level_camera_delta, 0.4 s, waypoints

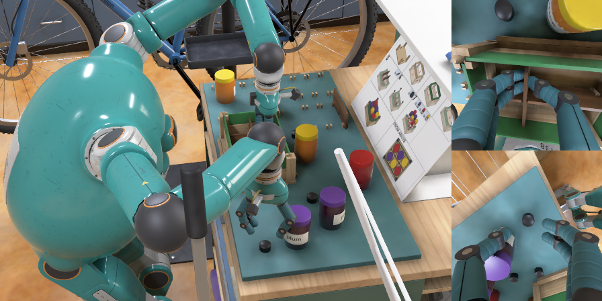R 50 975 977, 0 100 0, -92 0 38, 45, tips 0 -31 145, 12 31 146, -12 31 147. L 64 985 1329, -3 99 10, 13 10 -99, 0, tips 0 8 145, 12 -8 146, -12 -8 147. Base. Camera 1935, -2 62 79, 100 4 0

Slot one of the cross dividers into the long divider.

R500500500500500500501t500499500i500500500m500500500 L501485501500500500507t500505500i500495500m500495500 B500500500
